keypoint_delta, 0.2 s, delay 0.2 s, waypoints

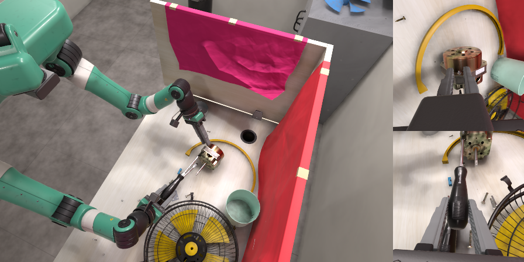R -106 890 261, 38 63 68, 78 18 -60, 32. L 34 871 459, 39 82 -42, 65 -57 -51, 16. Base. Camera 1714, 0 86 50, 100 0 0

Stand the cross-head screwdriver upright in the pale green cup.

R506501508524504481476492519 L506512492500500500500500500 B500500500
